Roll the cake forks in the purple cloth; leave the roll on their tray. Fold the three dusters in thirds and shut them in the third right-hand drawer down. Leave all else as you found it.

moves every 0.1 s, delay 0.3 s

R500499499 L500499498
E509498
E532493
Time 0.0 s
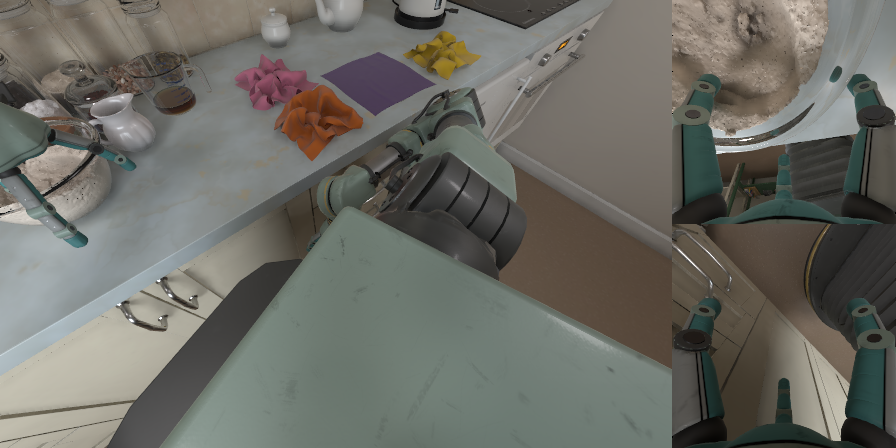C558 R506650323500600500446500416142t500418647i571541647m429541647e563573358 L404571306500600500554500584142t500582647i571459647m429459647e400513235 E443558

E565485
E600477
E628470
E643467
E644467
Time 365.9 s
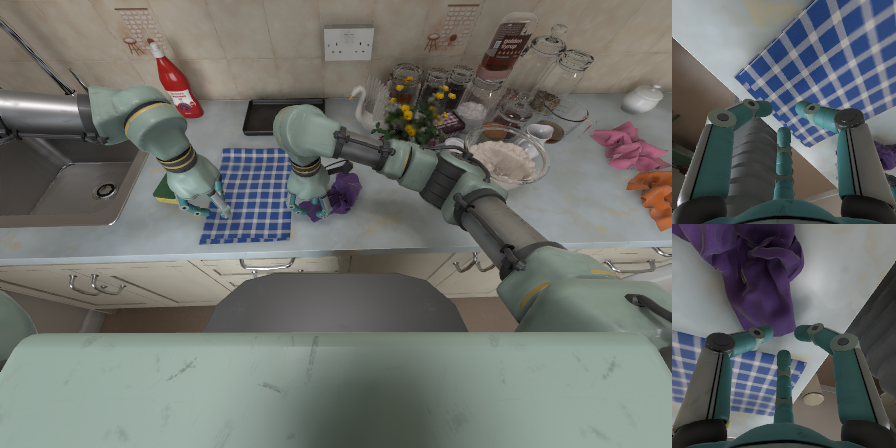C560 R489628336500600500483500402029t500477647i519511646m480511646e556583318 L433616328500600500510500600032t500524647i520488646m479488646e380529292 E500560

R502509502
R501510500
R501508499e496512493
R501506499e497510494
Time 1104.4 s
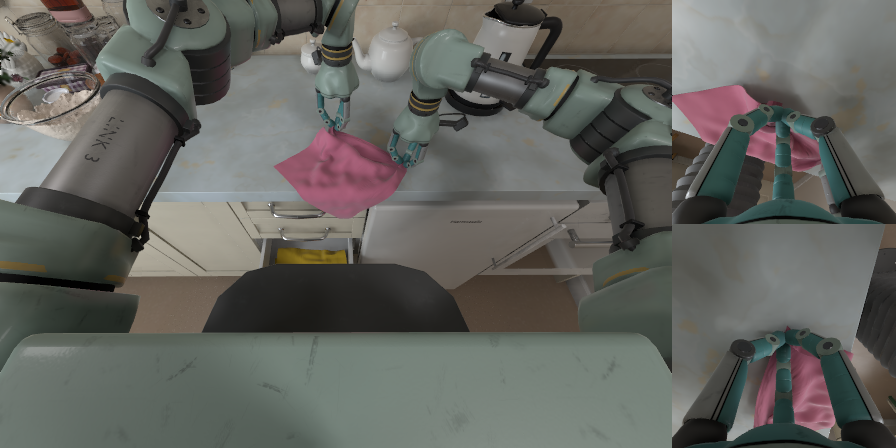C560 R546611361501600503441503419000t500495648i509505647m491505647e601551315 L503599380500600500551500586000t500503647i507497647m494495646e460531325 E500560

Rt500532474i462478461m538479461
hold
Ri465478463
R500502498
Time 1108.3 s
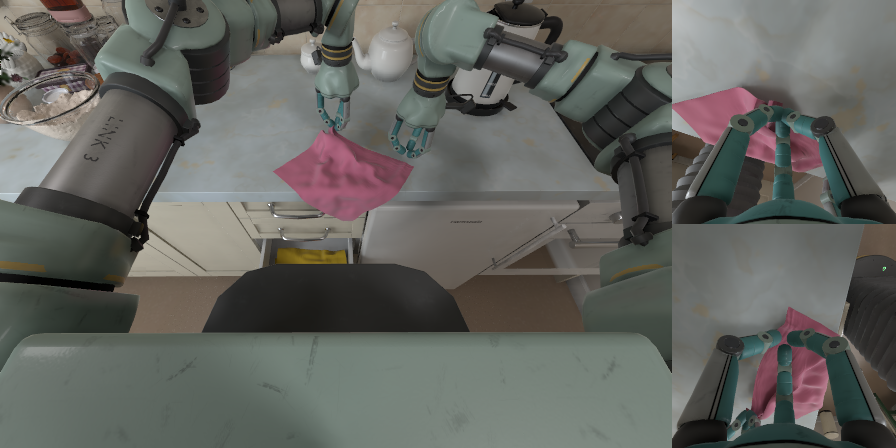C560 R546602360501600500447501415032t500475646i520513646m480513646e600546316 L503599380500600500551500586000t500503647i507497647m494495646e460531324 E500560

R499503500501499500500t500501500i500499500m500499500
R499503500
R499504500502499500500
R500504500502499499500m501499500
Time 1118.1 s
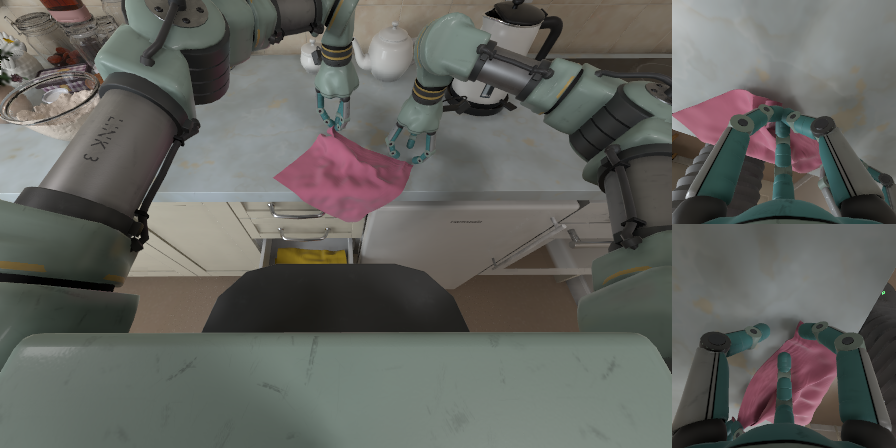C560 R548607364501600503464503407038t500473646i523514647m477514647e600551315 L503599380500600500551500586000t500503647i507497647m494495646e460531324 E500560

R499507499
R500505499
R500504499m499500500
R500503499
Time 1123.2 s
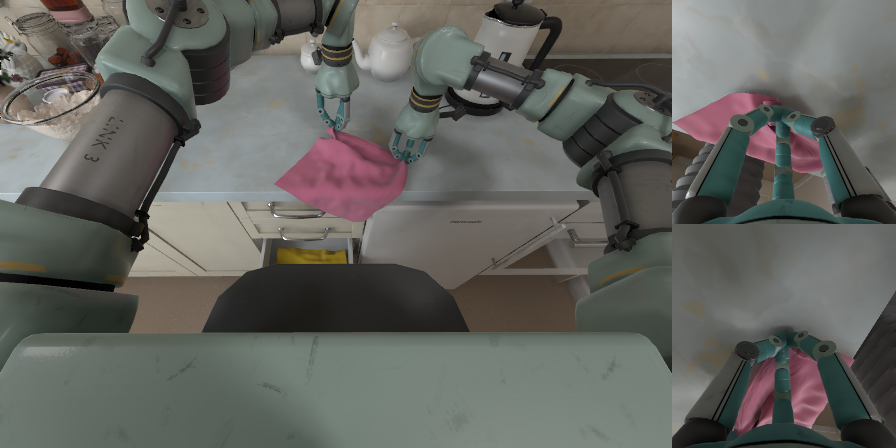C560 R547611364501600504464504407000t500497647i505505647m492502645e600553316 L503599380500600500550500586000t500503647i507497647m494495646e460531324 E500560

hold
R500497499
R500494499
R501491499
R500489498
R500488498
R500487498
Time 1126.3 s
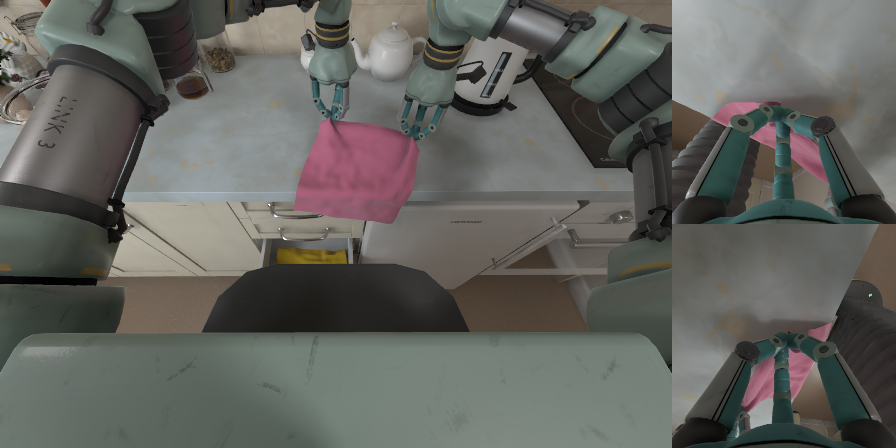C560 R547586361500600501473501404000t500498647i503506647m492501645e600537315 L500585373501600501535499594000t500503647i507497647m494495646e451520323 E500560

R491465486500491500500 L486467475499489500500
R490466485500492499500 L485468475499489500500
R488467485500493499500 L484470474500490500500
R483471483500494499500 L481473473500491500500
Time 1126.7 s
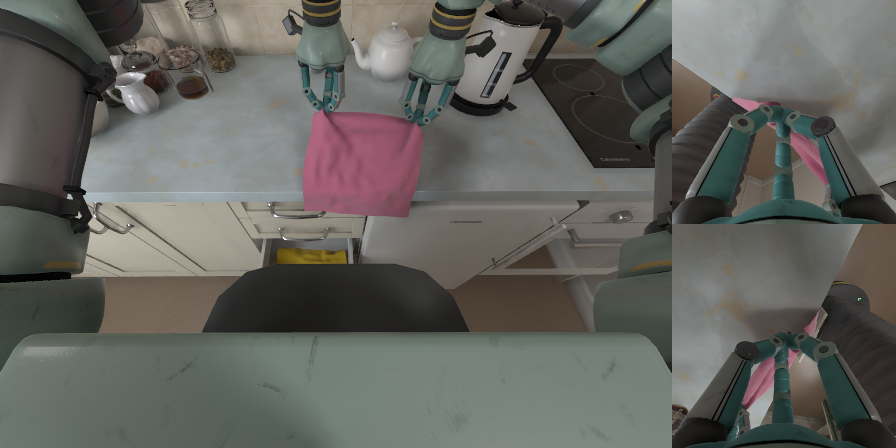C560 R544574357499600501484501401000t500498647i503507647m491501645e600529315 L496574365501600501522499598000t500503647i507497647m494495646e442511320 E500560

R479475481500494500500 L477477472500493501500
R476478479500495500500 L474479471499494501500
R475478479500495500500 L473480471499494500500
R475478479500495500500 L474480471499494500500
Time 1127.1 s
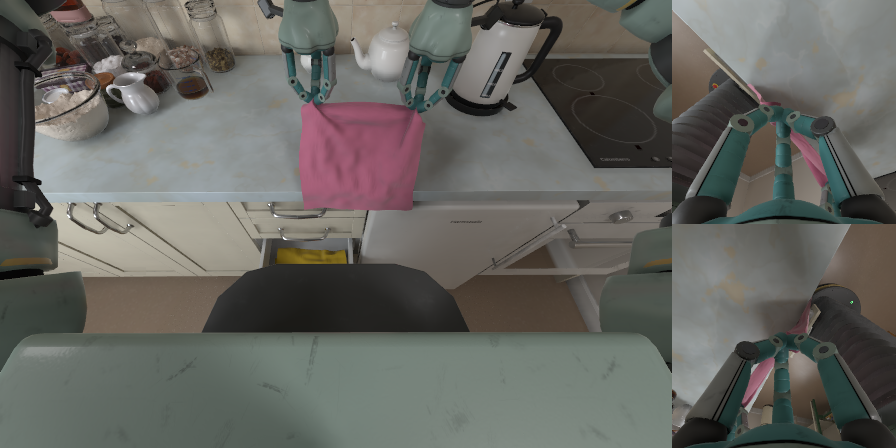C560 R538564351500600501492501400000t500498647i502507646m491501645e597521314 L490565357500600501512499599000t500503647i507497647m494496646e433504315 E500560

R475478479500495500500 L474480471500494500500
R475479479500496500500 L474480471500494500500
R475481478499496500500 L474480471500495500500
R474485477 L473483472499496500500
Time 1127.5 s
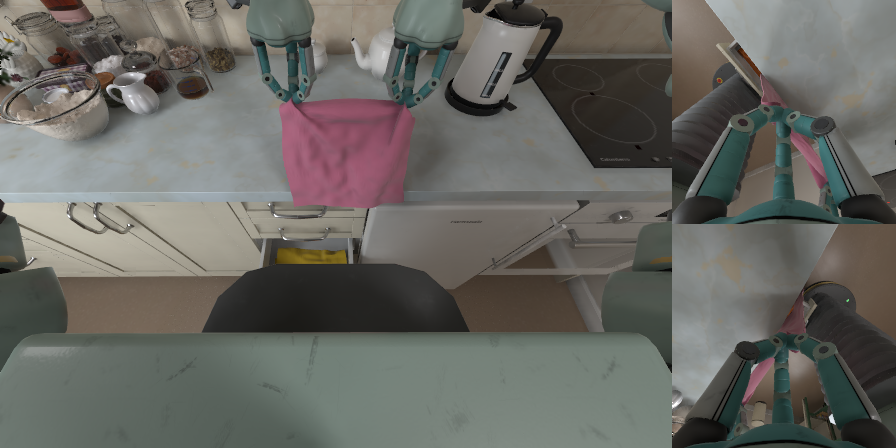C560 R531558345500600501497501400000t500498647i502507646m491501645e593514314 L482559348501600501505499600000t500503647i507497647m494496646e422499310 E500560

R473490476 L472487472499497501500
R472493475 L470491473
R471494475 L469493473
R471494475 L468493473
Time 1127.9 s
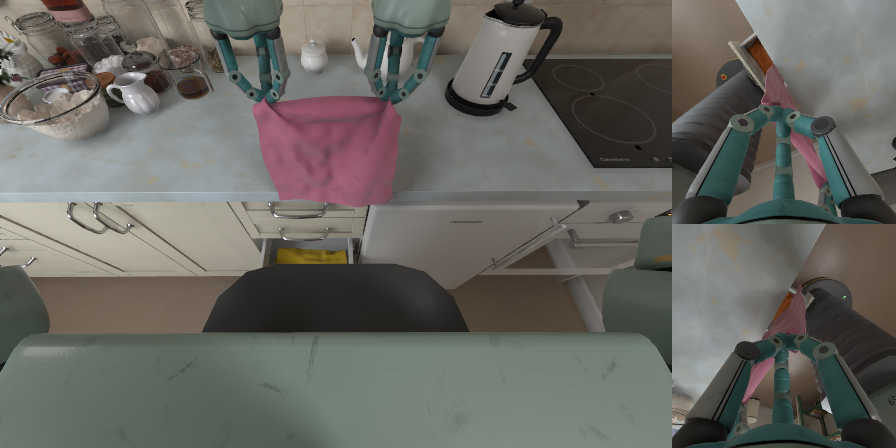C560 R521552337500600500501500400000t500498647i502507646m491501645e587508314 L472553338500600501499499600000t500503647i507497647m494496646e412496303 E500560

R471495475 L467494472
R472495475 L467494472
R473495475 L469494473
R477496479 L474495477
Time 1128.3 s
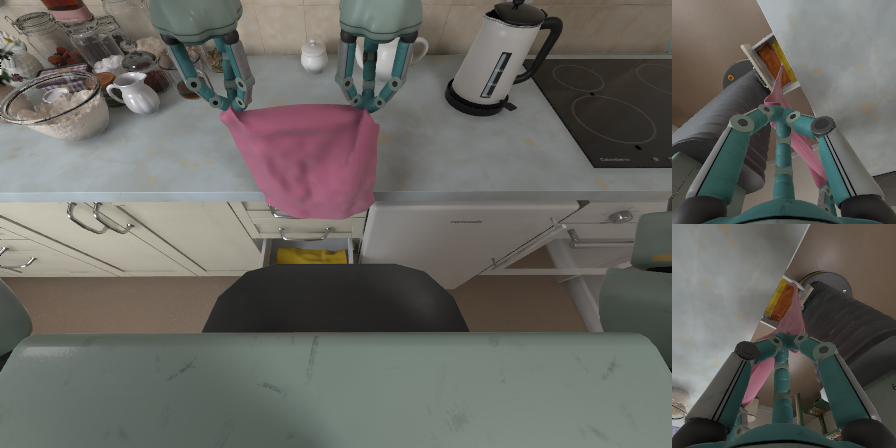C560 R512551330500600500501500400000t500498647i502507646m491501645e580503314 L463551330500600501499499600000t500503647i507497647m494496646e401495295 E500560

R483496483 L480496482
R491498490 L488497490
hold
Rm537483464
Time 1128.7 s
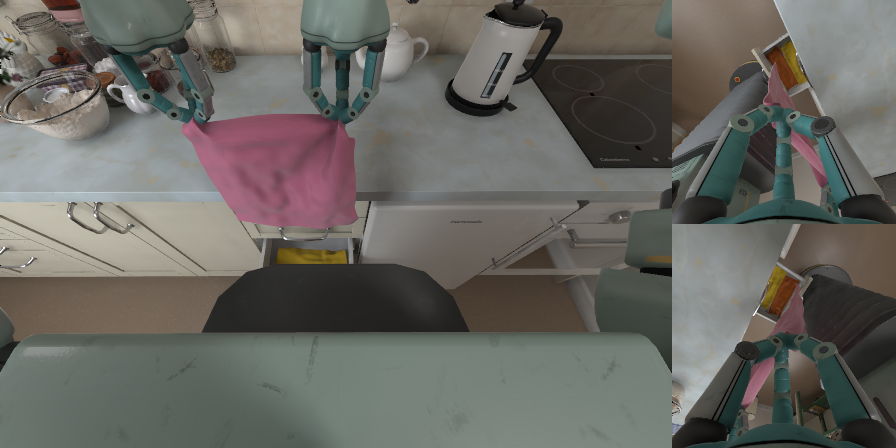C560 R504549323500600500501500400000t500498647i502507646m491501645e573500314 L453549322501600501499499600000t500503647i507497647m493496646e392496288 E500560

hold
hold
hold
hold
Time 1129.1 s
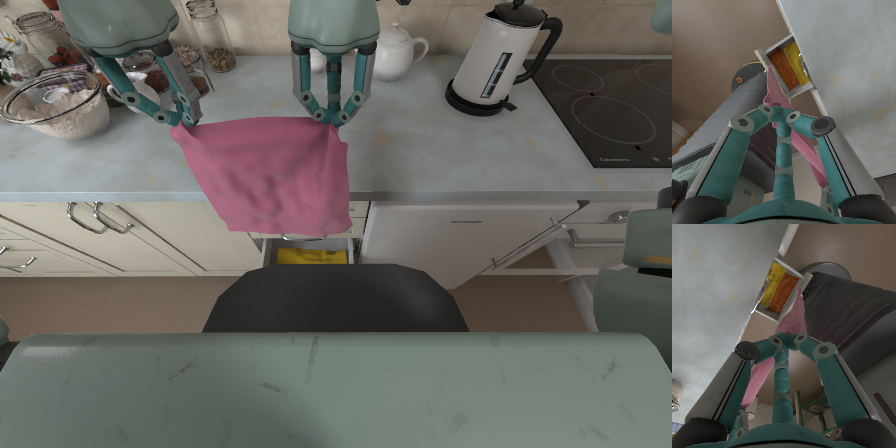C560 R502549322499600500501500400000t500498647i502507646m491501645e572499314 L452549321500600501499499600000t500503647i507497647m493496646e391496286 E500560

hold
hold
hold
hold
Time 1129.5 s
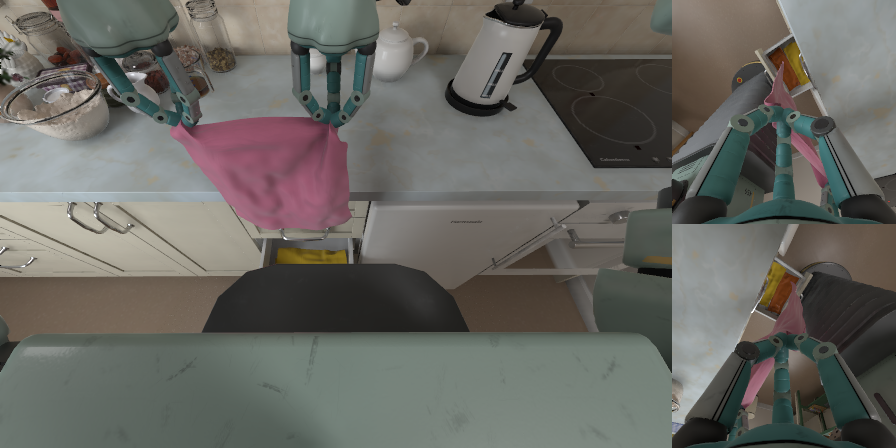C560 R502549322499600500501500400000t500498647i502507646m491501645e572499314 L452549321500600501499499600000t500503647i507497647m493496646e391496286 E500560

hold
hold
hold
hold
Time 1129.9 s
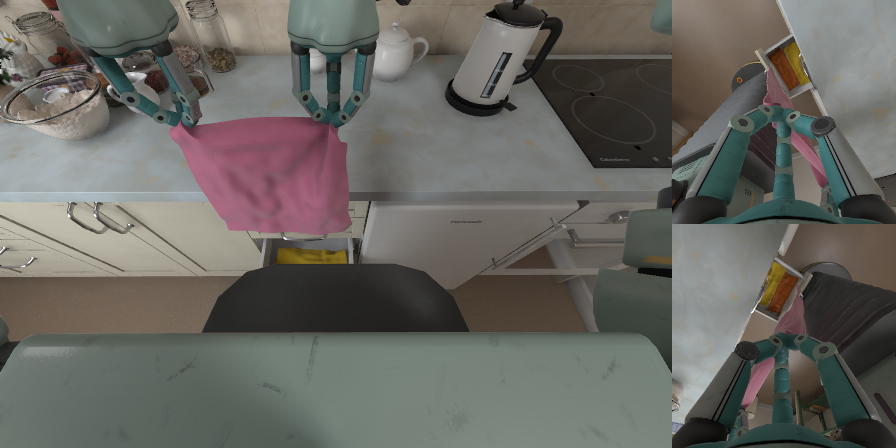C560 R502549322499600500501500400000t500498647i502507646m491501645e572499314 L452549321500600500499500600000t500503647i507497647m493496646e391496286 E500560

hold
hold
hold
hold
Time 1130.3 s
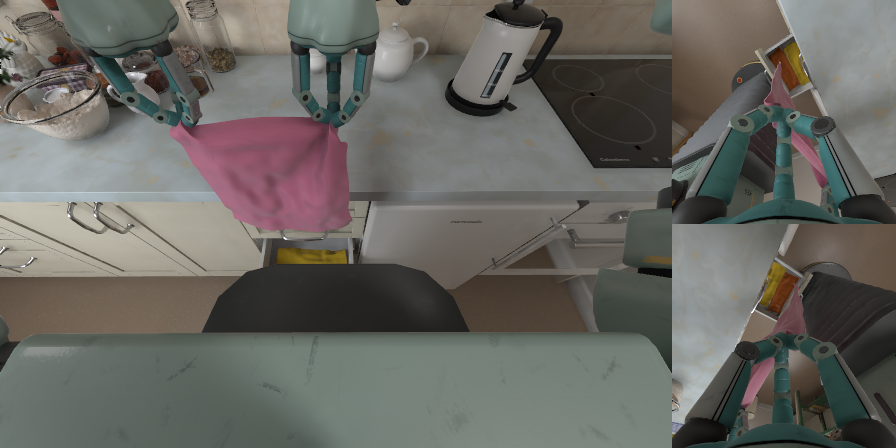C560 R502549322499600500501500400000t500498647i502507646m491501645e572499314 L452549321500600500499500600000t500503647i507497647m493496646e391496286 E500560

hold
hold
hold
hold
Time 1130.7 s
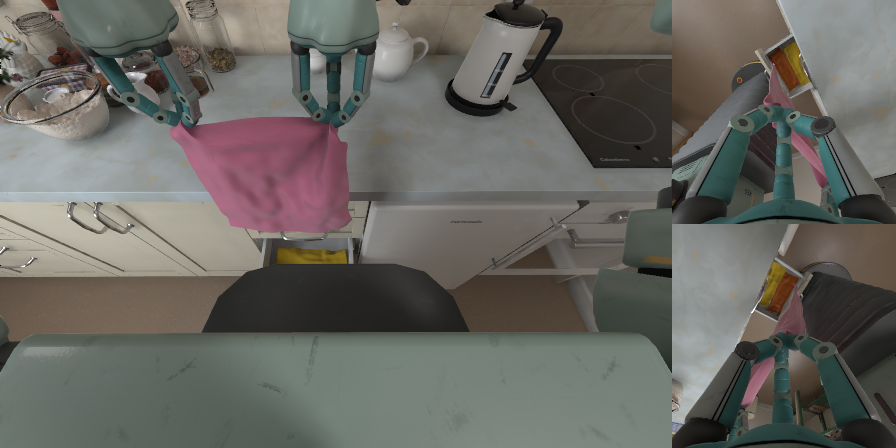C560 R502549322499600500501500400000t500498647i502507646m491501645e572499314 L452549321500600500499500600000t500503647i507497647m493496646e391496286 E500560

hold
hold
hold
hold
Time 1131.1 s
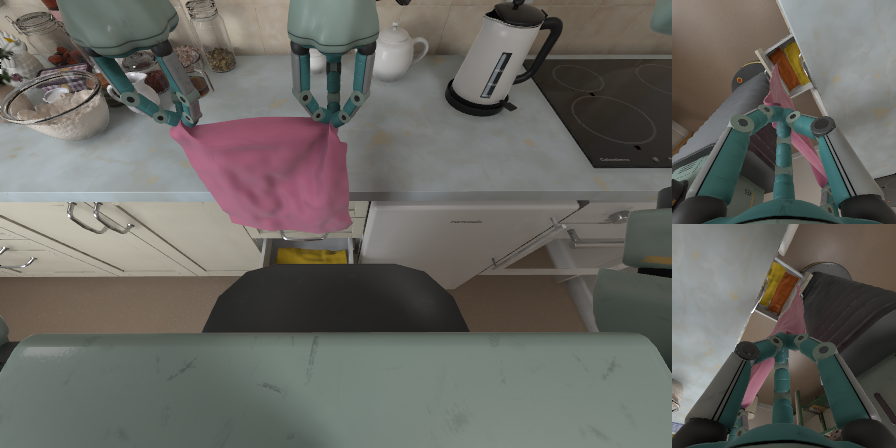C560 R502549322499600500501500400000t500498647i502507646m491501645e572499314 L452549321500600500499500600000t500503647i507497647m493496646e391496286 E500560

hold
hold
hold
hold
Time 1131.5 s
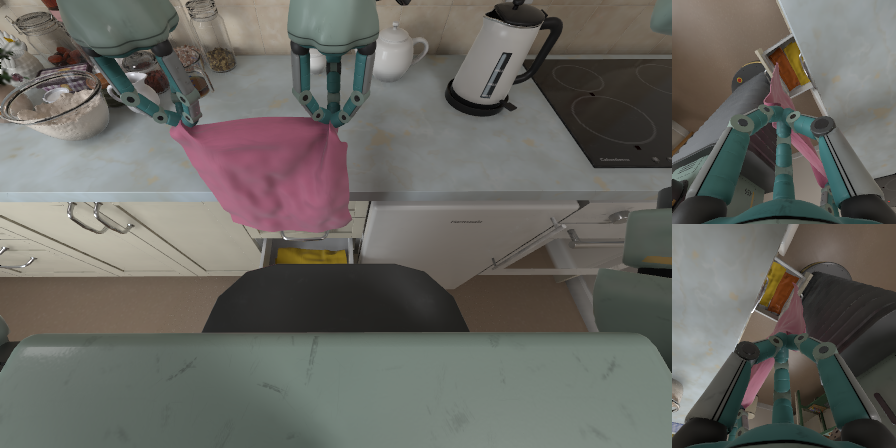C560 R502549322499600500501500400000t500498647i502507646m491501645e572499314 L452549321500600500499500600000t500503647i507497647m493496646e391496286 E500560

hold
hold
hold
hold
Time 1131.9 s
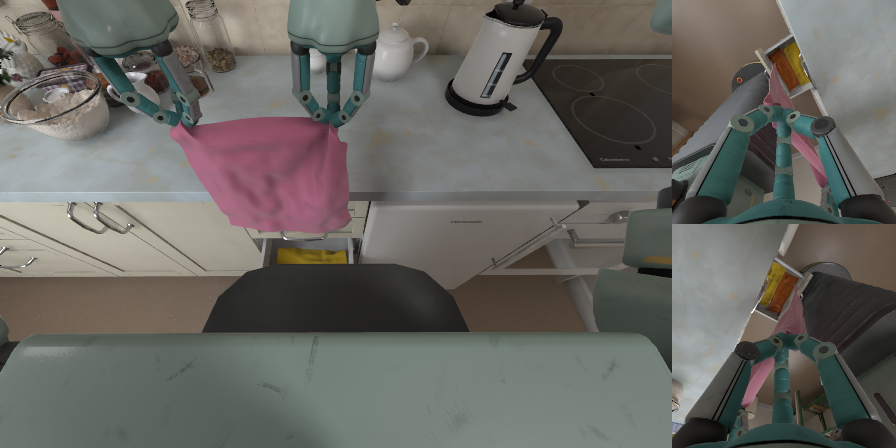C560 R502549322499600500501500400000t500498647i502507646m491501645e572499314 L452549321500600500499500600000t500503647i507497647m493496646e391496286 E500560

hold
hold
hold
hold
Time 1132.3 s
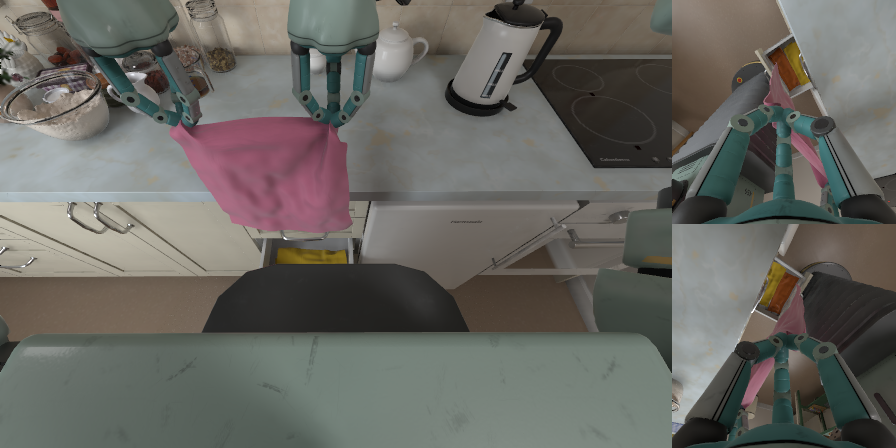C560 R502549322499600500501500400000t500498647i502507646m491501645e572499314 L452549321500600500499500600000t500503647i507497647m493496646e391496286 E500560

hold
hold
hold
hold
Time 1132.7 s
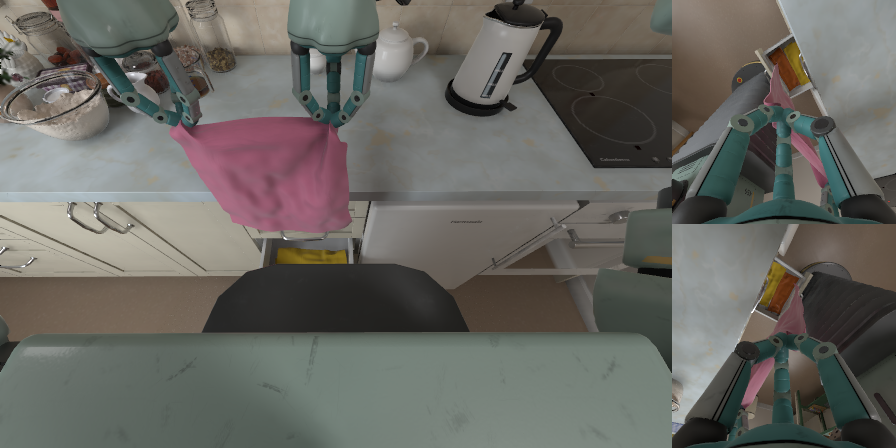C560 R502549322499600500501500400000t500498647i502507646m491501645e572499314 L452549321500600500499500600000t500503647i507497647m493496646e391496286 E500560

hold
R502505498501500499500 L501505498
R501512496 L501512496500501501500
R500523494500500498500 L500523494500501502500
R499530493500500497500i465474459e495522512 L500530493500500503500
R499535492500500497500 L500534492500500504500
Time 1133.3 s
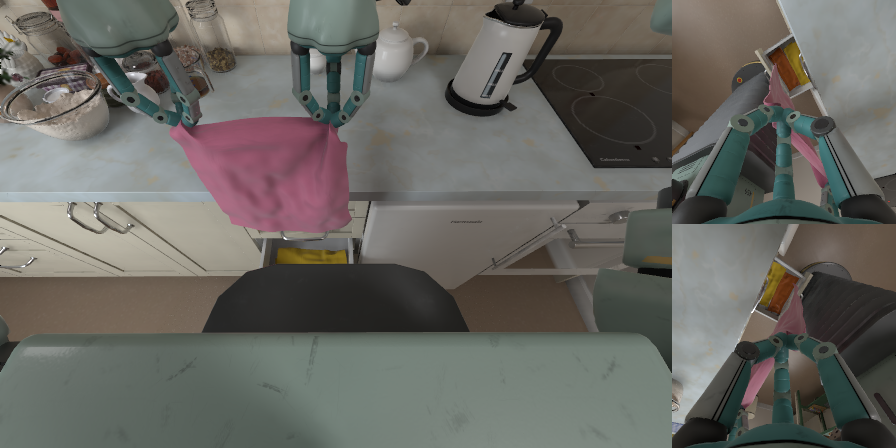C560 R502550321500600500501500400000t500498647i502507646m491501645e572500315 L452551321500600501499499600000t500503647i507497647m493496646e390497287 E500560

R499536492500500497500 L501536492499500504500
R500536491 L501536492499501504500
R500536491500500498500 L501536491499501504500
R500537492500500498500 L501536492
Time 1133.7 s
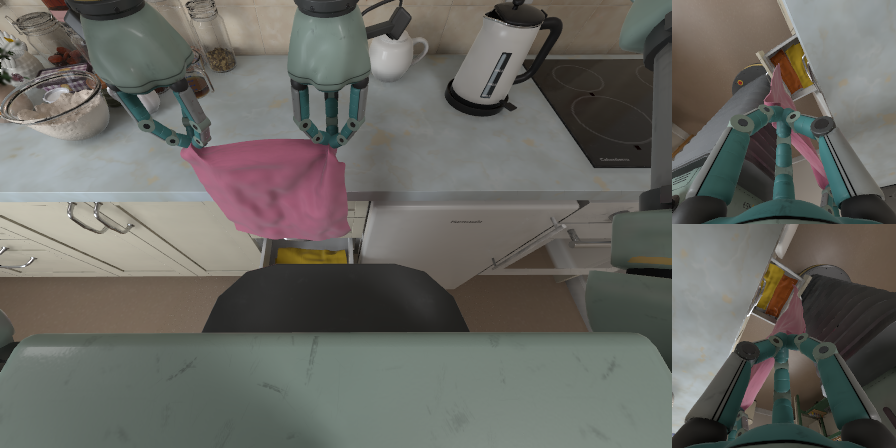C560 R502561319503600500501500400000t500498647i502507646m491501645e570507318 L452562318497600501499499600000t500503647i507497647m493496646e390501289 E500560

R500537493 L501536493500500503500
R501537494500501498500 L501537494500500502500e503516513
R501537494 L501537495
R501537494 L502537495500501502500
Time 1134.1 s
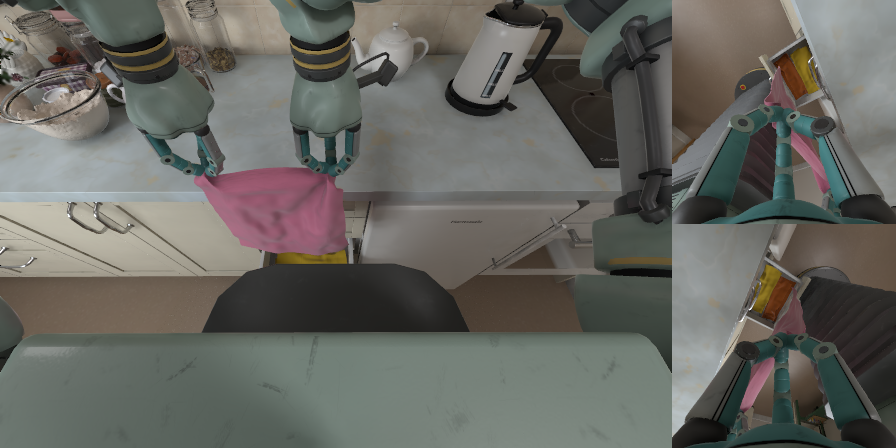C560 R501574317505600500501500400000t500498647i502507646m491501645e568514321 L452574316493600500499500600000t500503647i507497647m493496646e390507294 E500560

R501538494500500499500 L501537495
R502538495 L501537495500500502500
R502537495 L501537495
R501537495501500499500 L501537495500500502500
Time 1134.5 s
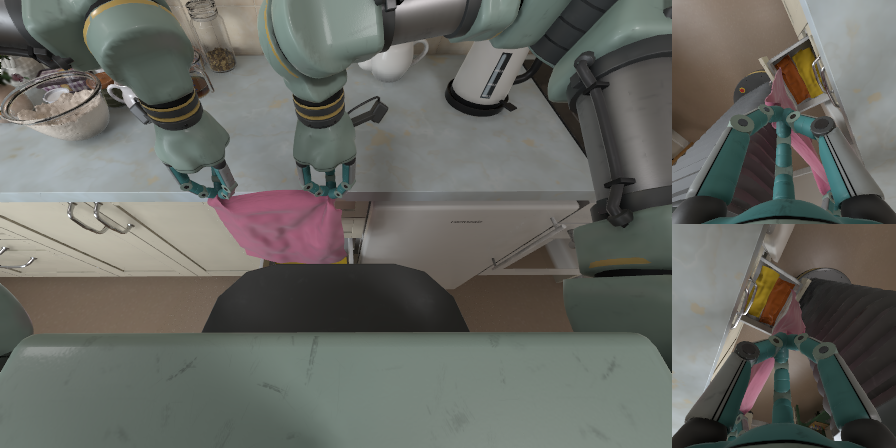C560 R501585315507600500501500400000t500498647i502507646m491501645e566523324 L452586315491600500499500600000t500503647i507497647m493496646e391513298 E500560

R501537495e497536505 L501537495
R501537494500500499500e497537504 L501537495500501502500
R502537494 L501537495
R502537494500500499500 L501537495500500502500
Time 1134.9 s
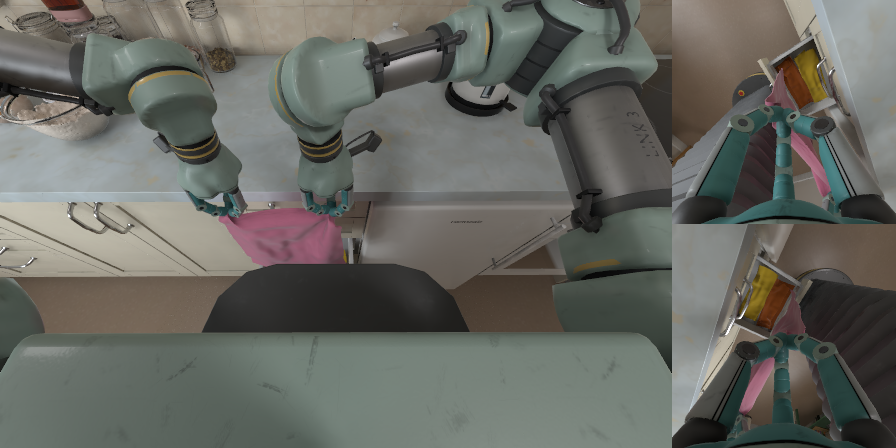C560 R501600314508600501501501400000t500498647i502507646m491501645e565533326 L452600313490599500499500600000t500503647i507497647m493496646e392521302 E500560

R501538495 L501537495
R501537495 L500537495499500501500
R501538496499500500500 L500537496
R501537496 L500537496
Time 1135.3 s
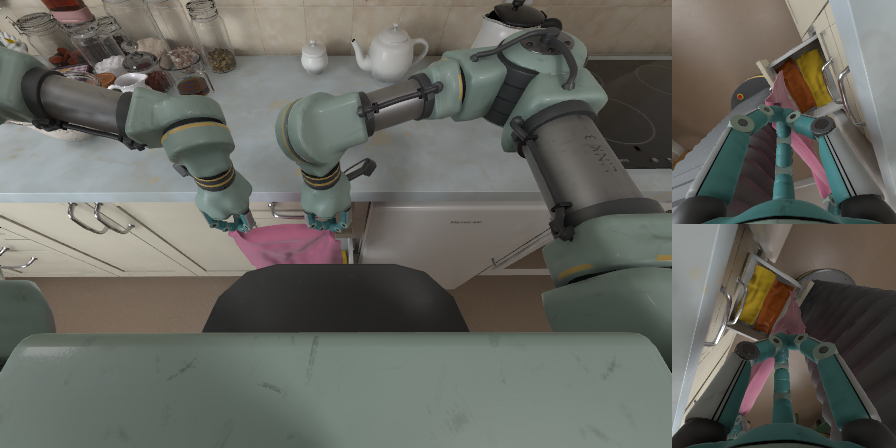C560 R501611313509600500501500400000t500498647i502507646m491501645e563545327 L452612312488599500499500600000t500503647i507497647m493496646e394529306 E500560

R502537496 L500537496e508526507
R502537496 L501537496499500501500e507526507
R502537495499501500500e502524497 L501537495e507525506
R502535491498501500500e501536492 L501535491498500500500e506526504
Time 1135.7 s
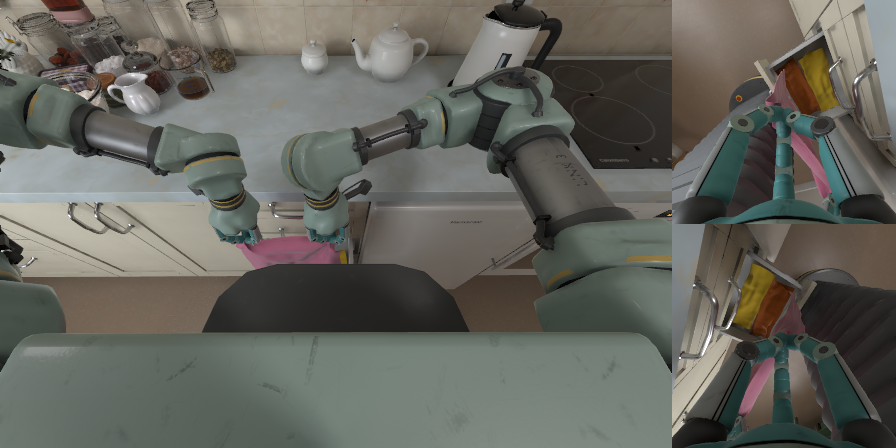C560 R501626312509600499501499400000t500498647i502507646m491501645e563556326 L452626311488599499499501600000t500503647i507497647m493496646e395538308 E500560

R501533485497500500500 L500533485497500500500
R501532479496500500500 L500531480496500500500
R501530478496500500500 L500530479496500501500
R502525480497501500500 L500525480496500501500
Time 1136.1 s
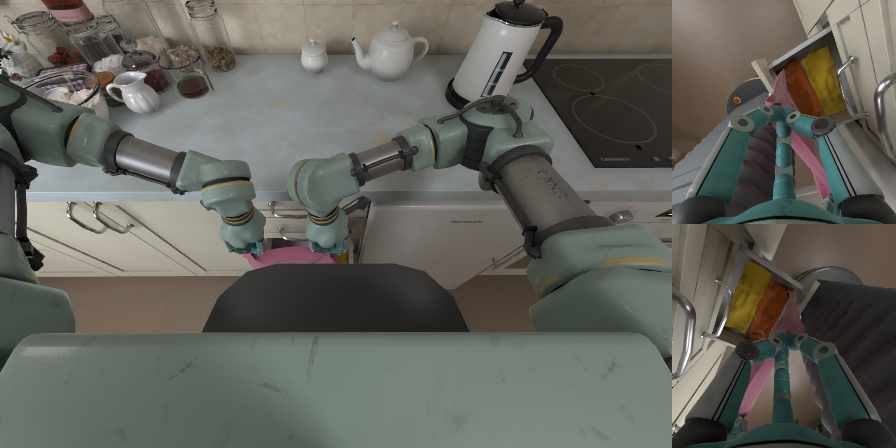C560 R501636310509600498501497400000t500498647i502507646m491501645e563566324 L452636309488599497499503600000t500503647i507497647m493496646e397546310 E500560

R502519484497501500500 L500519484
R502511490 L500511490498500500500
hold
hold
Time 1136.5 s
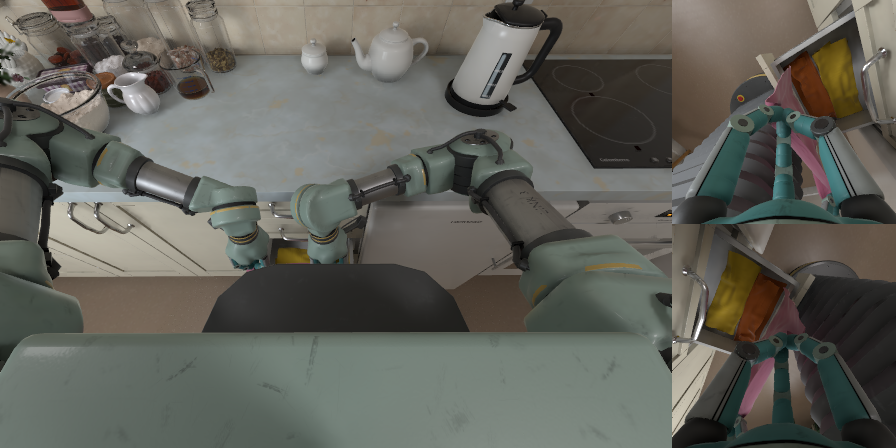C560 R501646303510599493500493400000t500498647i502507646m491501645e563575321 L452646303488599493498507600000t500503647i507497647m493496646e398554310 E500560

L500500498
hold
hold
hold
